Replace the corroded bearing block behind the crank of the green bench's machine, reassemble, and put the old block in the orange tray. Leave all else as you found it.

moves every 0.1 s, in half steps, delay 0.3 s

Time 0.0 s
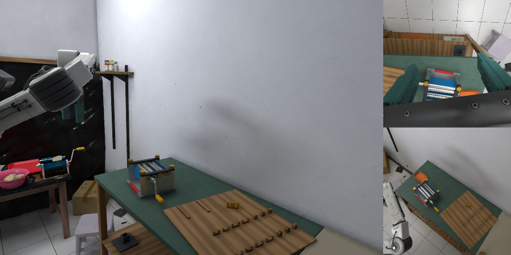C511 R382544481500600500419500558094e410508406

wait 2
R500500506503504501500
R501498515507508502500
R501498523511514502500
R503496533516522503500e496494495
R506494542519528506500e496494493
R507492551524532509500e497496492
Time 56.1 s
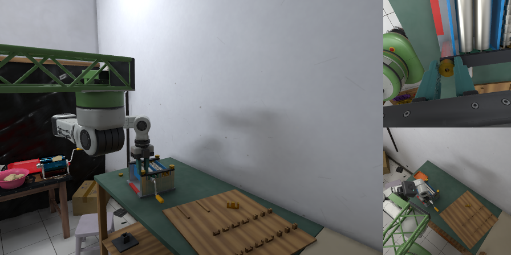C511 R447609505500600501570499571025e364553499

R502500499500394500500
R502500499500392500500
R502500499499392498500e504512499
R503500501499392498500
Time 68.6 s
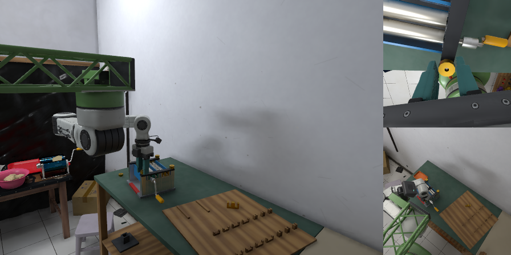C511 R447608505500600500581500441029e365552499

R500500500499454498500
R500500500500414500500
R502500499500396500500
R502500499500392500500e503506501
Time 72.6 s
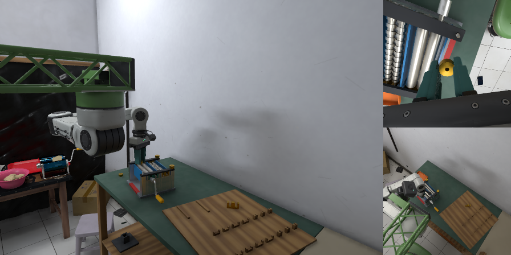C511 R439601520500600499440499420023e361550496

R458506582501592502500
R460502581503592501500e507492508
R460502581502592499500e504492507
R458504580502592499500e510494511
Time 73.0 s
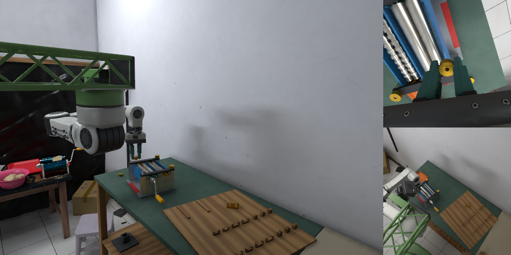C511 R430601537500600499403500475023e360551495

R459522578500588500500e513508513
R462550572501584502500e515522514
R468576562503572501500e518536515
R475590551502558499500e519554512
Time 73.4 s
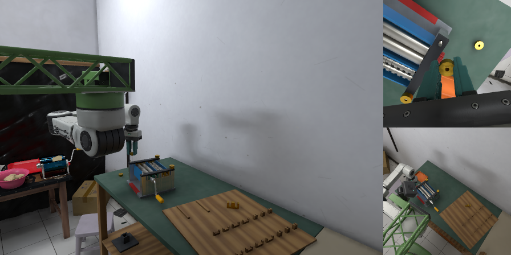C511 R421603554500600499408501540023e362550497

R481594543502548499500
R483596536502542499500
R488586525503530501500
R496572512501516502500
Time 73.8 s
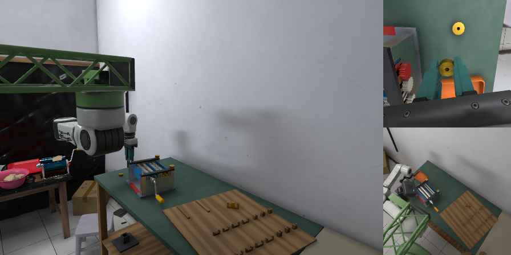C511 R415621566500600499435501576023e366560500

R501552504500508500500
R500532500
R502516499
hold
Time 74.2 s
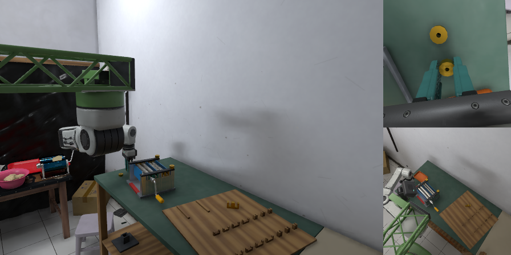C511 R413637569500600499447500585023e370568500

hold
R500500500500500500511
hold
hold
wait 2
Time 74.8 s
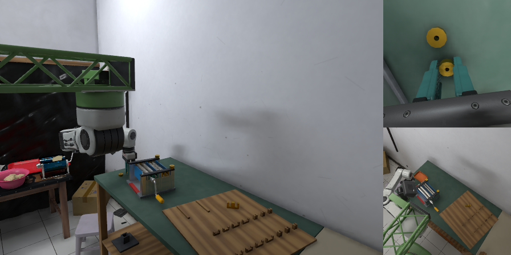C511 R414638569500600500448500585023e370569500

hold
R499494498
R499474498e494480502
R503450497500504500504e493466504
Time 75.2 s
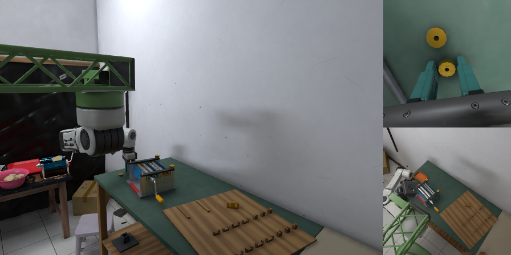C511 R414639570500600500448500585034e370569500

R514424491500518500500e491456503
R525408485500534500500e491448503
R533400478500546500500
R541406471500556500500
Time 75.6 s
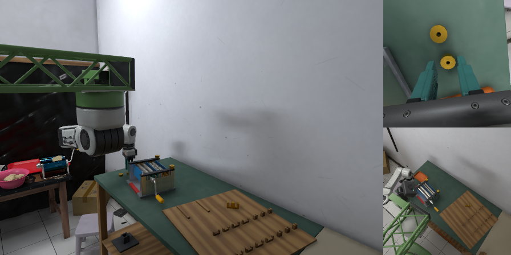C511 R415629569500600500452500588034e368563501

R555422462500574500500e504476507
R565442456500588500500e512498511
R570466452500598500500e517512513
R572482452498602501500e523516517
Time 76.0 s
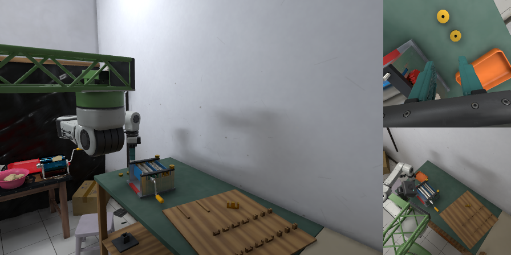C511 R424609563500600500493500600038e368554502

R573488449498604501500e528518520
R575488449500604500500e531516521
R575490449500604500500e533512522
R574492451500604500500e538510525
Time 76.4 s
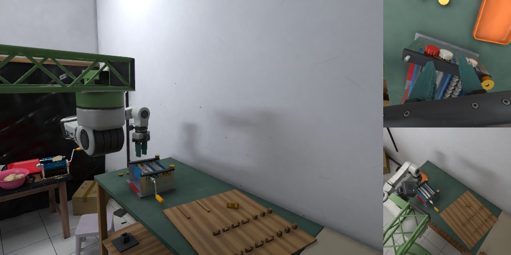C511 R439604552500600500562500578038e373557505

R574490451499604498500e541502526
R573492449497602499500e545506527
R573492449500602500500e550506527
R573494449500604500500e554502528
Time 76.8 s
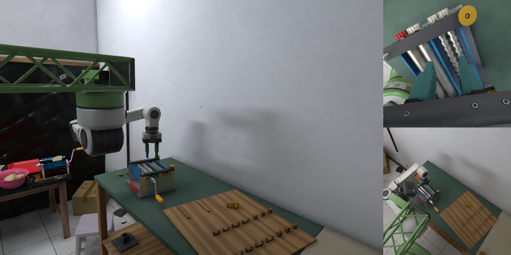C511 R455602542500600501599500512038e380559510

R574494451500604500500e554492528
R569496455500596500500e555492525
R553500463500574500500e544496519
R534506476499550498500e531500510
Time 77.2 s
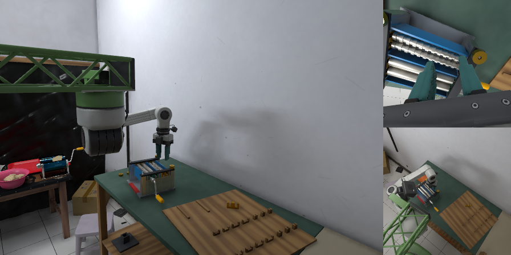C511 R471601531500600500580500440038e392559517

R515504488499524498500
hold
R500500500
hold
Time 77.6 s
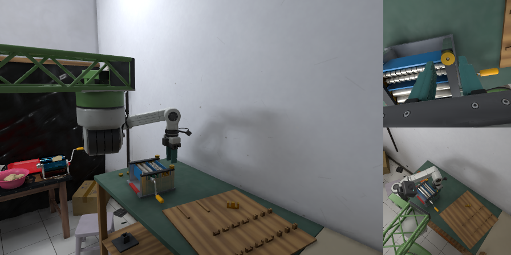C511 R479601526500600500550500413038e398558519

R500502500
R501512502
R501524502
R501528502e502502499
R500526500499500503500e498494501
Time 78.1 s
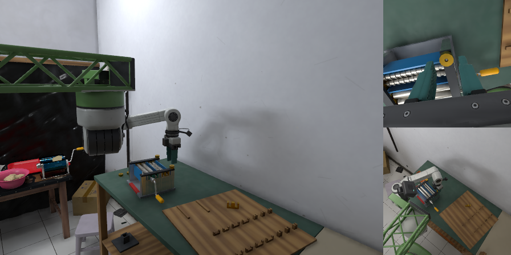C511 R479602526500600500550500413038e398559519

R500522500e498494501
R500518500500500500500e500494500
R500510500e496496499
Re500498500
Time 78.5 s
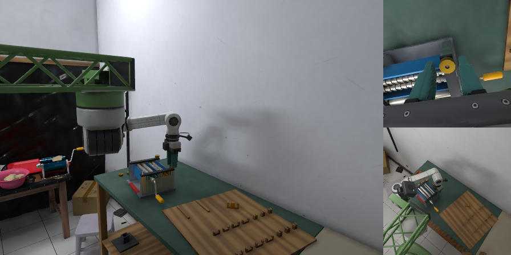C511 R479608526499600500550500414038e398559519

hold
R500498500500500500462
hold
hold
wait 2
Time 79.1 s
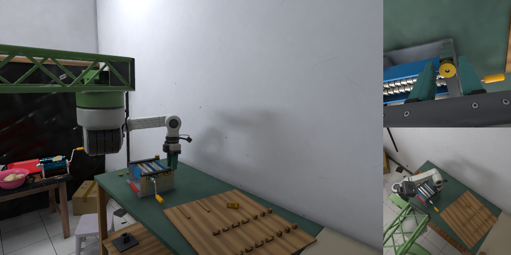C511 R479610526500600500550500414038e398558519

hold
hold
hold
R500500500500488500500
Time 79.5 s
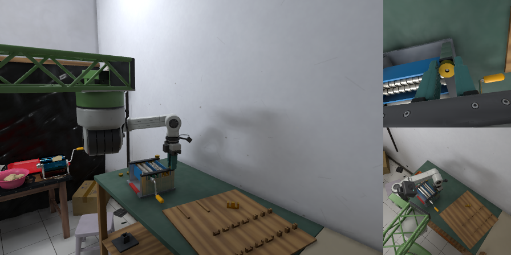C511 R479610526500600500550500414025e398558519

R500500500500446500500
R500500500500408500500e497506499
R500500500500392500500
R500500500500390500500
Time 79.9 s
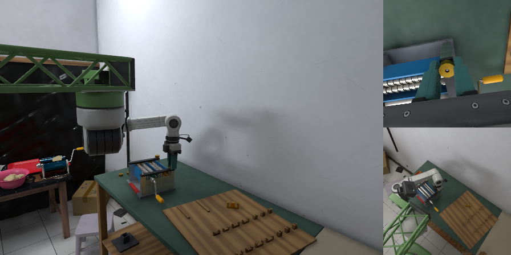C511 R479610526500600500564500423025e398559519

R500500500500390500500
R500500500500390500500e504512499
R502500499500390500500e500504500
R502500499500390500500e499482503
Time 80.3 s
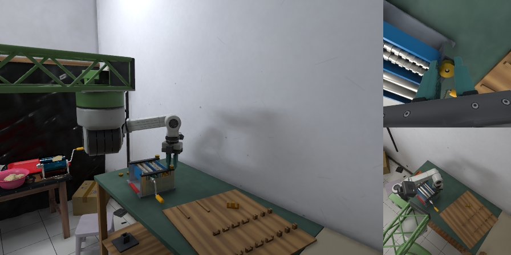C511 R479610526500600500600500492025e398562519

R502500499500390500500e499482503
R502500499500390500500
R502500499500390500500e502510499
R502498499500390500500
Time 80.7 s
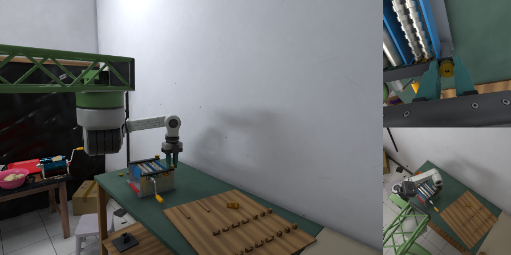C511 R479609526500600500574500567025e397560519

R502498499500390500500
R502498499500390500500e501490502
R503498501500390500500e495474504
R503498501499390498500
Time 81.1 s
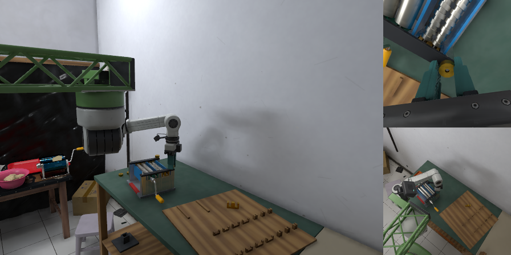C511 R479609526500600500503500600025e398563518

R503498501499390498500e502506499
R503498501500390500500
R503498501500390500500e500506500
R503498501499390498500e501486502
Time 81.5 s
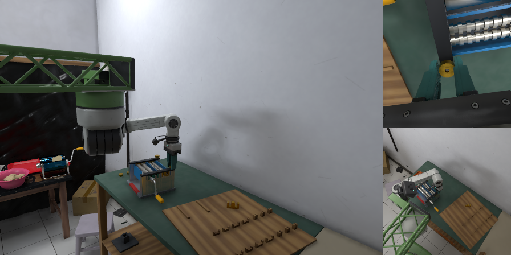C511 R479609526500600500430500571025e398561519

R503498501500390500500e499484503
R501498502500390500500e498494501
R501498502500390500500
R501498502500390500500
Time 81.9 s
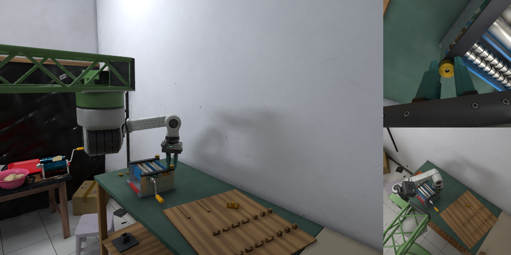C511 R479609526500600500400500498025e398560519

R501498502500390500500e504514499
R501498502500390500500
R501498502500390500500e504512499
R500498500500402500510
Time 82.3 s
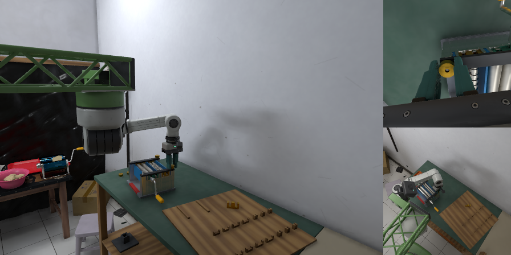C511 R479609526500600500432500427025e398563519

R500498500500444500506
R500498500500482500500
hold
hold
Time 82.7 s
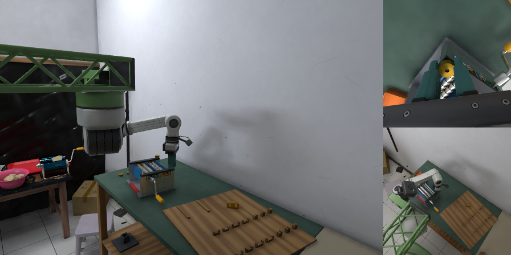C511 R480609526500600500490500400025e399566518

hold
R500500500500512500500
R500500500500552500500
R500500500500588500500e499484503
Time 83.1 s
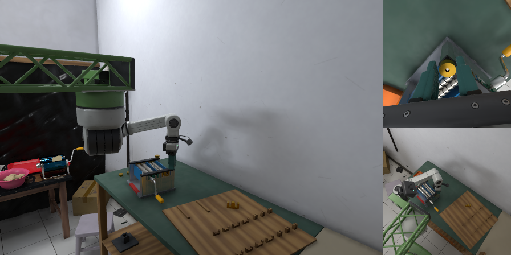C511 R479609526500600500491500400031e399566518

R499500498500604500500
R500498500500606500500e497478503
R500498500500606500500
R500500500500606500500
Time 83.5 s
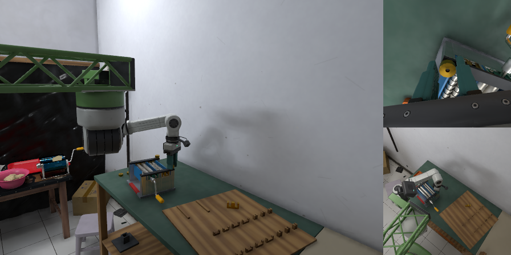C511 R479609526500600500441500419031e398563519

R500500500500606500500e496488501
R500498500500608500500
R500498500500608500500e496486501
R500500500500606500500
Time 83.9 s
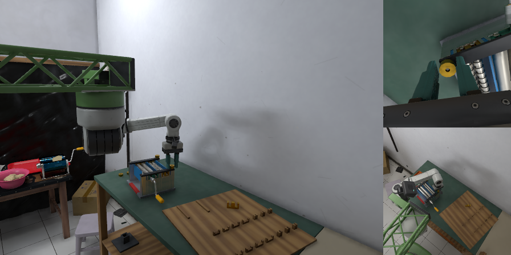C511 R480609526500600500401500484031e398560519

R499500498500606500500
R499500498500606500500
R500498500500606500500
R500498500500606500500e497508499
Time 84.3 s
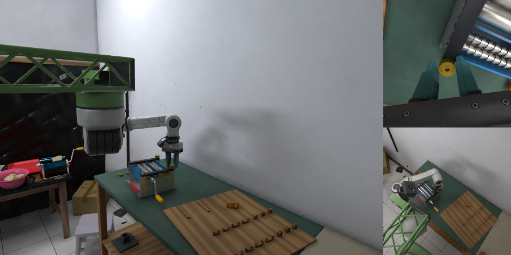C511 R480609526500600500419500559031e398558519

R500500500499606498500
R500500500500606500500
R500500500500606500500
R499500498500608500500
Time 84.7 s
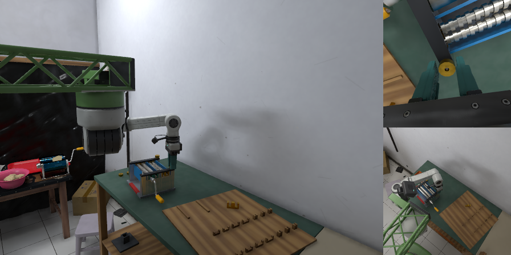C511 R480609526500600500484500599031e398559519

R500500500500608500500
R500498500502606499500
R500498500502606499500
R500498500500606500500e497510499
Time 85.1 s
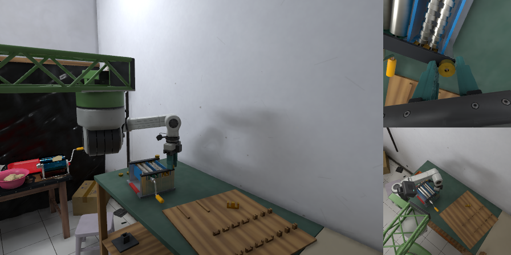C511 R479609526500600499559500581031e398559519

R500500500500606500500
R500500500500594500500
R499500498500554500500
R499500498500518500500
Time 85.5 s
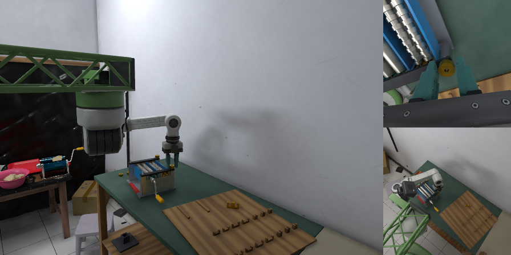C511 R480609526500600500599500516031e398559519

hold
R500498500500500500469
hold
hold
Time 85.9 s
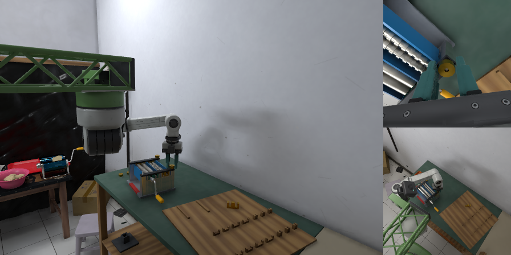C511 R479609526500600500600500491031e398559519

R500500500
hold
hold
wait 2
R500500500500456500500e500498500
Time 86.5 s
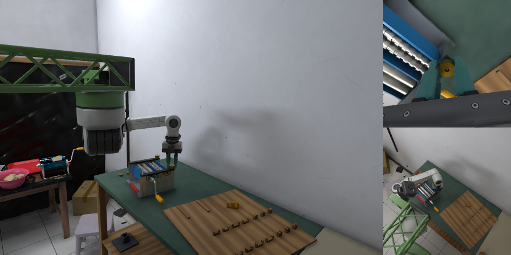C511 R479609526500600500600500491025e398559519

R500500500500412500500
R500500500500394500500
R500500500500394500500e502508499
R502500499500394500500
R502500499500394500500
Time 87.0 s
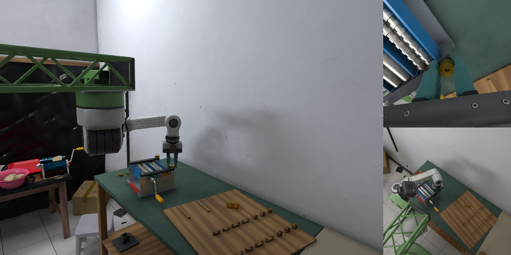C511 R479609526500600500595500531025e398560519

R500500500500394500500
R500500500500394500500e496484501
R500500500500392500500e497474503
R500500500500392500500
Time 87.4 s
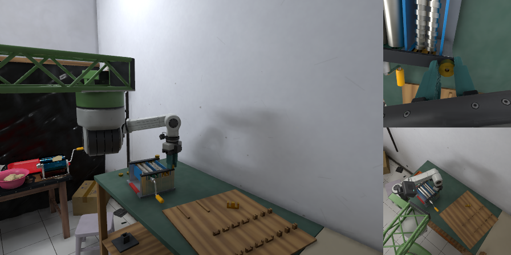C511 R479609526500600500545500589025e398563518

R500500500500394500500e502508499
R500500500500394500500
R500500500500394500500
R500500500500394500500e503492501
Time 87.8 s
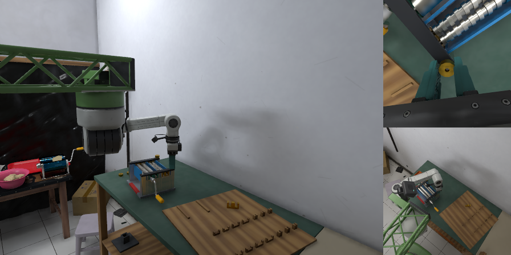C511 R479609526500600500469500595025e398561519

R500500500500392500500e497474503
R500500500500392500500
R500500500500394500500e502508499
R500498500500394500500
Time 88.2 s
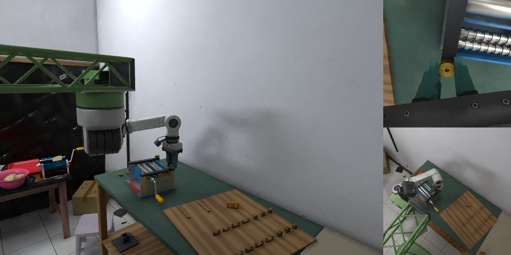C511 R479609526500600500411500545025e398560519

R500498500500394500500e502510499
R500498500500394500500e500502500
R500498500500392500500e499480503
R500498500500392500500e499482503
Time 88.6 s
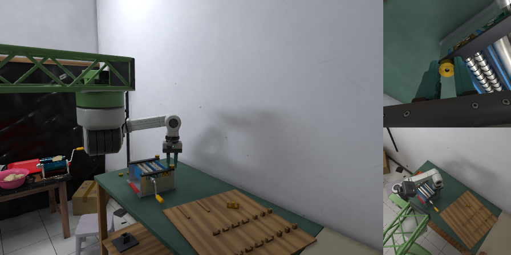C511 R479609526500600501405500469025e398562519

R500498500500394500500
R500498500500400500510e502510499
R500498500500436500506
hold
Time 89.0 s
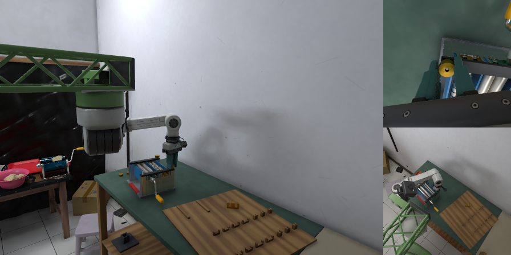C511 R479609526499600500455500411025e398560519

hold
hold
hold
R500500500500506500500
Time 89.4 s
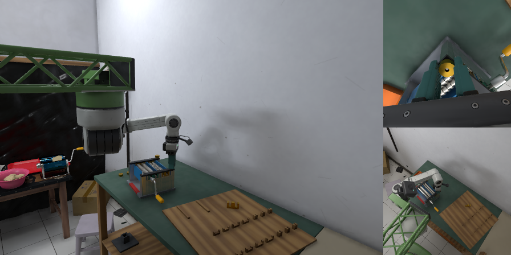C511 R479609526499600500491500400034e398561519

R500500500500542500500
R500500500500584500500e496486501
R500500500500604500500
R500500500500606500500
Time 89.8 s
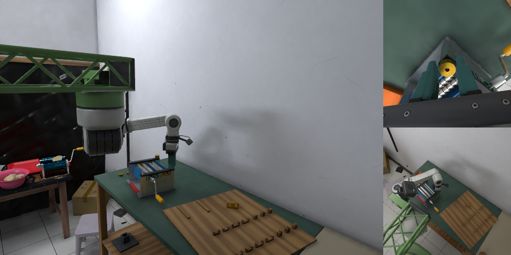C511 R479609526499600500486500401031e398561519

R500500500500606500500
R499498498500606500500
R499498498500606500500
R500500500500606500500
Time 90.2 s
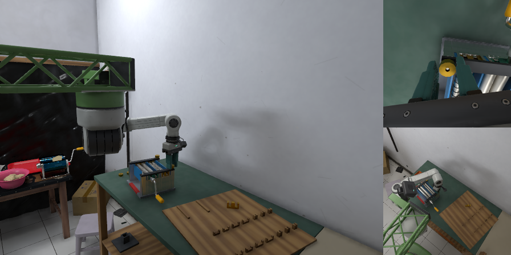C511 R479609526500600500423500437031e398559519

R500500500500606500500
R500500500500606500500
R500498500500608500500
R500498500500608500500
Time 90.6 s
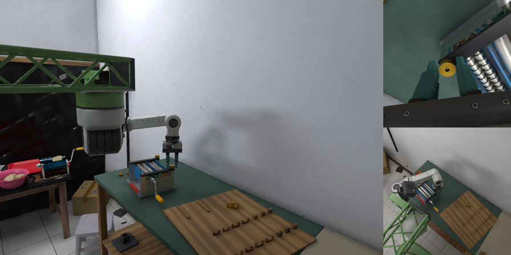C511 R479609526500600501400500510031e398559519

R500500500500606500500e502508499
R500500500500606500500
R499500498500606500500
R499498498500606500500
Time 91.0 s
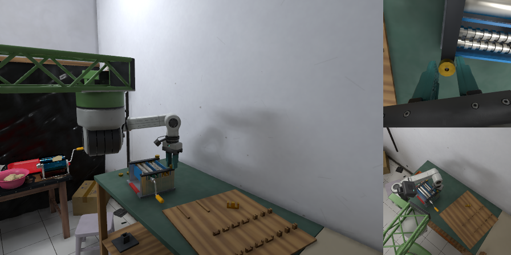C511 R479609526500600500437500578031e397559519

R500500500500606500500
R500500500502606499500
R500500500502608499500
R500498500500608500500e502508499
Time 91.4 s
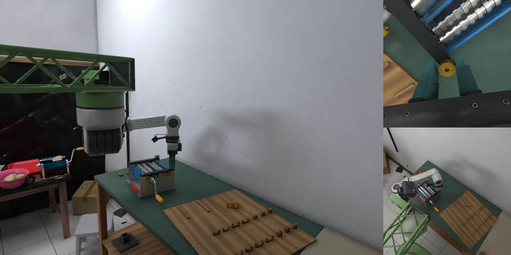C511 R479609526500600500510500600031e398559519

R500498500500606500500
R499500498500606500500
R499500498500606500500
R502500499500600500500
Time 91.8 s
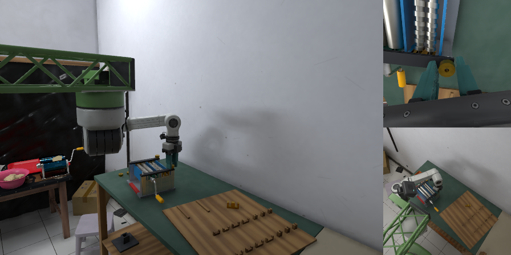C511 R479609526500600500578500563031e398560519

R500498500500562500500
R500498500500524500500
hold
R500500500500500500469
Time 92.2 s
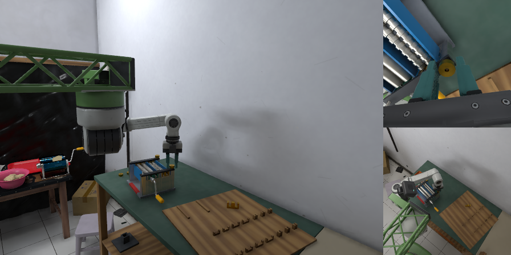C511 R480609526500600500600500495031e398559519

hold
hold
hold
hold
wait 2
